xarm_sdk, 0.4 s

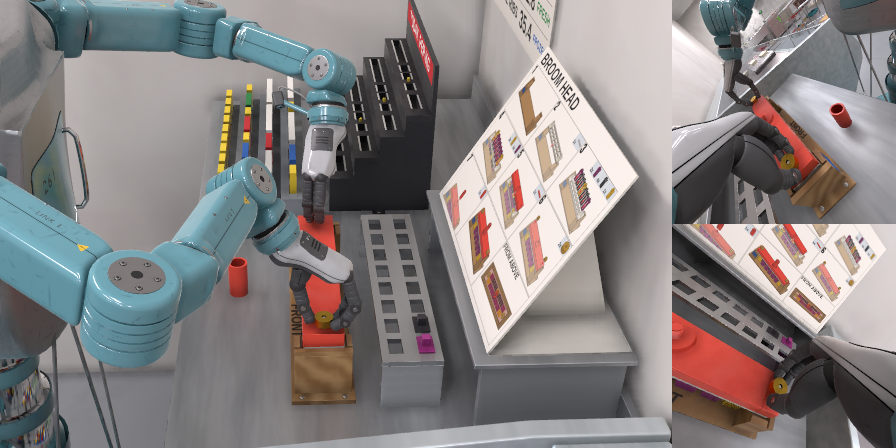R 510 -158 123, 0 0 -100, 98 -21 0, 21, tips 15 28 124, 24 64 125, 7 64 125. L 509 129 124, 0 1 -100, 9 100 1, 21, tips 16 -29 124, 24 -64 126, 6 -65 126. Base. Camera 461 -1185 899, 5 85 -52, 100 -5 2
right.set_servo_cartesian([510.2, -157.7, 122.7, -179.9, -0.1, 77.7])
right.set_gripper_position(189)
right.move_thumb(15.2, 27.8, 124.3)
right.move_index(24.1, 63.8, 125.0)
right.move_middle(6.8, 64.5, 125.3)
left.set_servo_cartesian([508.9, 128.9, 123.7, 179.5, -0.2, 174.8])
left.set_gripper_position(187)
left.move_thumb(16.0, -28.6, 124.1)
left.move_index(23.6, -64.2, 125.5)
left.move_middle(6.5, -65.3, 125.5)
base.move(0.0, 0.0, 0.0)

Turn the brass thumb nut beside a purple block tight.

right.set_servo_cartesian([509.5, -157.9, 123.3, -179.8, 0.2, 120.3])
right.set_gripper_position(211)
right.move_thumb(15.2, 27.3, 124.3)
right.move_index(24.2, 64.9, 124.9)
right.move_middle(6.8, 66.2, 125.3)
left.set_servo_cartesian([508.1, 128.5, 124.2, 179.8, 0.0, 217.1])
left.set_gripper_position(211)
left.move_thumb(16.0, -27.8, 124.1)
left.move_index(23.7, -66.2, 125.3)
left.move_middle(6.4, -66.3, 125.3)
base.move(0.0, 0.1, 0.0)
